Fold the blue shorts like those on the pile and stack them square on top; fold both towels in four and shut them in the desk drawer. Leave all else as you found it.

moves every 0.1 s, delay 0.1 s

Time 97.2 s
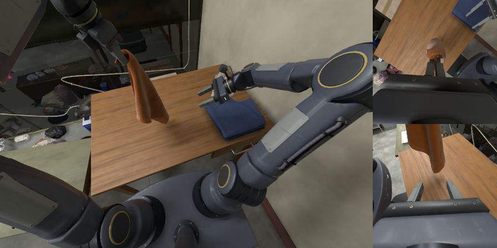C557 R515618359418557498498500600060e573539297 L451566350519595524578500437003e413541269 E483557

hold
hold
hold
hold
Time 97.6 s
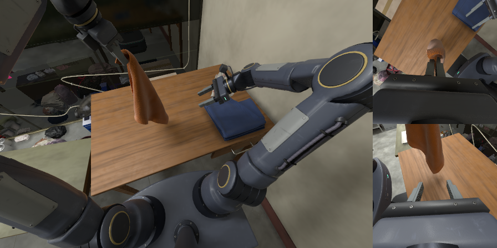C557 R515618359418557499498500600060e573539297 L451566350519595524578500437003e413541269 E483557

hold
hold
hold
hold
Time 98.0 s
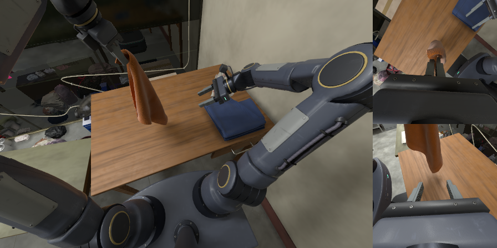C557 R515618359418557499498500600060e573539297 L451566350519595524578500437003e413541269 E483557

hold
hold
hold
hold
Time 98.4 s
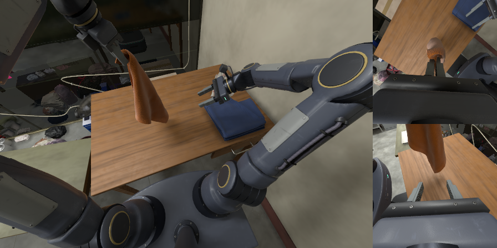C557 R515618359418557499498500600060e573539297 L451566350519595524578500437003e413541269 E483557

hold
hold
hold
hold
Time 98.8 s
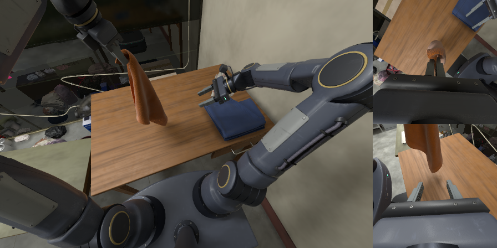C557 R515618359418557499498500600060e573539297 L451566350519595524578500437003e413541269 E483557

hold
hold
hold
hold
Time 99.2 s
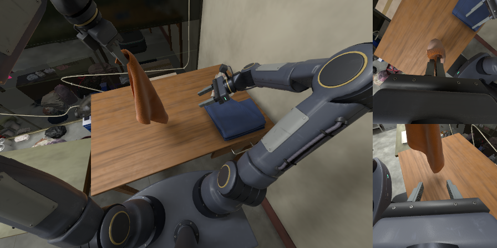C557 R515618359418557499498500600060e573539297 L451566350519595524578500437003e413541269 E483557

hold
hold
hold
hold
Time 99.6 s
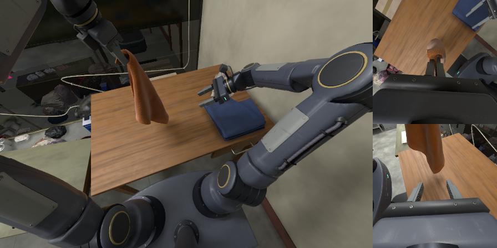C557 R515618359418557499498500600060e573539297 L451566350519595524578500437003e413541269 E483557

hold
hold
hold
hold
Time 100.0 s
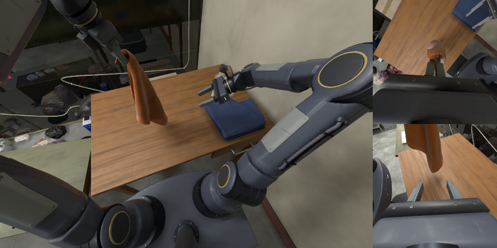C557 R515618359418557499498500600060e573539297 L451566350519595524578500437003e413541269 E483557

hold
hold
hold
hold
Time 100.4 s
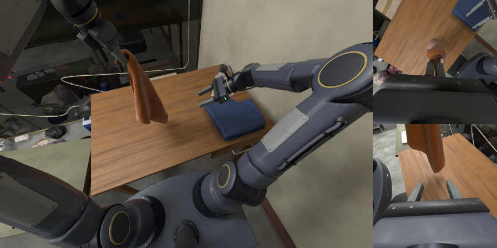C557 R515618359418557499498500600060e573539297 L451566350519595524578500437003e413541269 E483557

hold
hold
hold
hold
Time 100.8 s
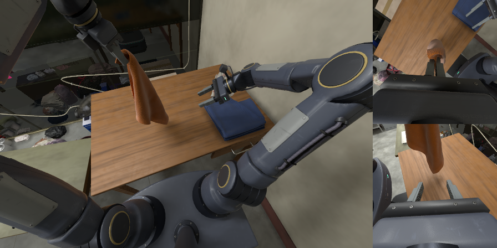C557 R515618359418557499498500600060e573539297 L451566350519595524578500437003e413541269 E483557

hold
hold
hold
hold
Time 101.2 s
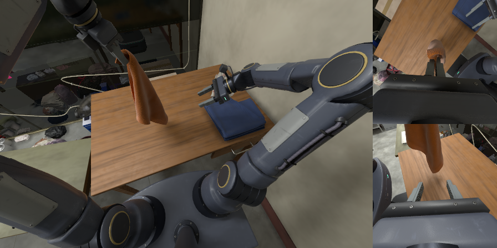C557 R515618359418557499498500600060e573539297 L451566350519595524578500437003e413541269 E483557

hold
hold
hold
hold
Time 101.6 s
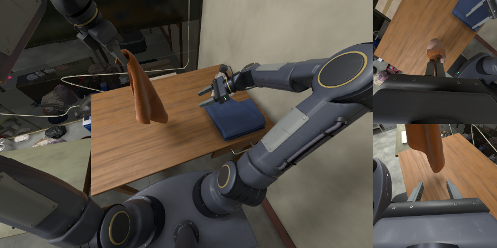C557 R515618359418557499498500600060e573539297 L451566350519595524578500437003e413541269 E483557

hold
hold
hold
hold
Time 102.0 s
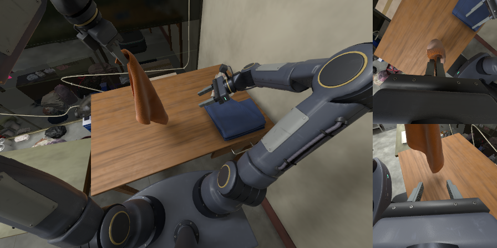C557 R515618359418557499498500600060e573539297 L451566350519595524578500437003e413541269 E483557

hold
hold
hold
hold
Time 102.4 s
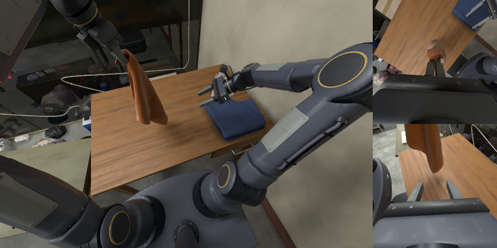C557 R515618359418557499498500600060e573539297 L451566350519595524578500437003e413541269 E483557

hold
hold
hold
hold
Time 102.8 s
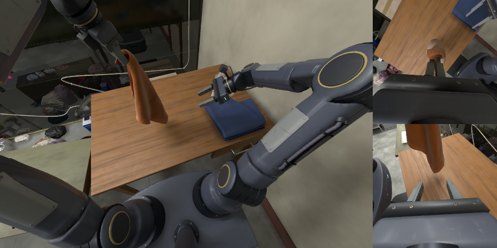C557 R515618359418557499498500600060e573539297 L451566350519595524578500437003e413541269 E483557

hold
hold
hold
hold
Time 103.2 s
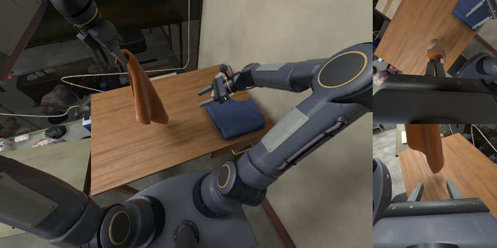C557 R515618359418557499498500600060e573539297 L451566350519595524578500437003e413541269 E483557

hold
hold
hold
hold
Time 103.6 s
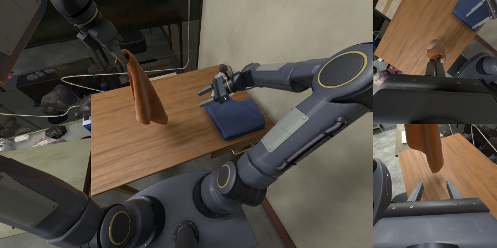C557 R515618359418557499498500600060e573539297 L451566350519595524578500437003e413541269 E483557

hold
hold
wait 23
R499500498 L500499498500499500500
R498501496500501501500 L500499498500498500500
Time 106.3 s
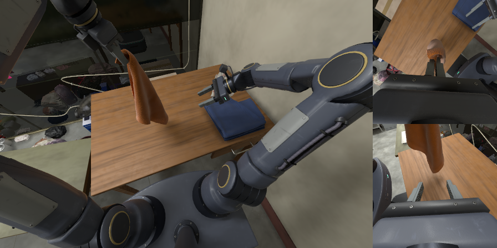C557 R515618359418557499498500600060e573539297 L451566350519595524578500437003e413541269 E483557

R498501495 L499499498500496500500
R498501495500501501500 L499500498499495500500
R497502494500501501497 L499500498499494500500
R496503493500502502500 L499500499499493501500
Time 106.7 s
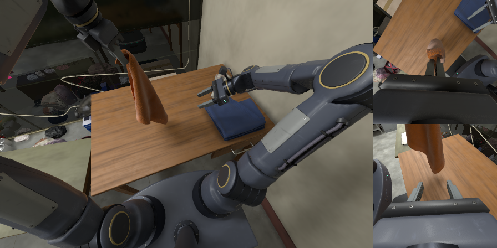C557 R514619357417556500500500600060e573538296 L451566350518595524582500443003e413540269 E483557

R495503492500502502500 L499499498500492501500
R495503492500502502500 L499499498500490501500
R495503491501502502497 L498499497499489500500
R495504491501502502500 L499500498498488500500
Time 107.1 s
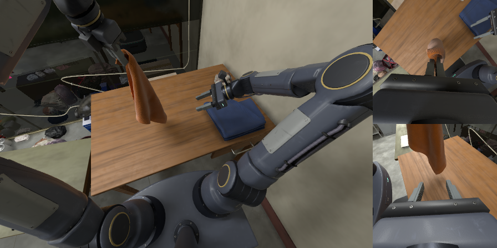C557 R512621354416554502503500600054e573538295 L450566350513596526589500454003e415539268 E483557

R494504491500502502500 L499500498499487501500
R494504490500502502500 L499500498499487501500
R494504490500503502497 L498499497499487500500
R494504490500503503500 L498500497498486500500
